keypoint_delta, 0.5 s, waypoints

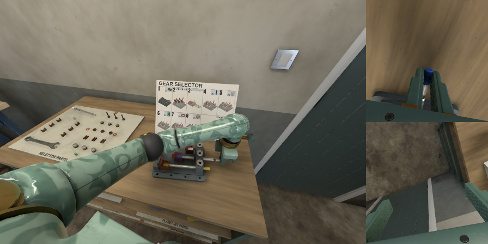R 509 45 210, 0 100 0, -93 0 36, 110. L 172 482 292, 0 100 0, -10 0 -100, 11. Base. Camera 525, 0 66 75, 100 0 0

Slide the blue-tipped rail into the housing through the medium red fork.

R499500500500499500500499500 L448500505501501510499501488 B500500500
